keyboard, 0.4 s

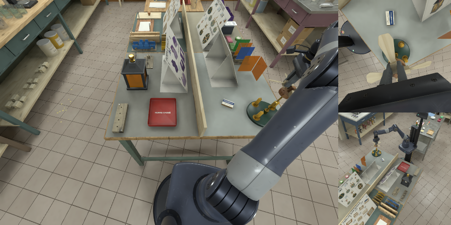R 550 464 462, -3 100 1, 25 0 97, 15. Base. Camera 1590, 0 84 54, 100 0 0

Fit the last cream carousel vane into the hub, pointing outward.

> d3 f1 s4 q1 l1 x15
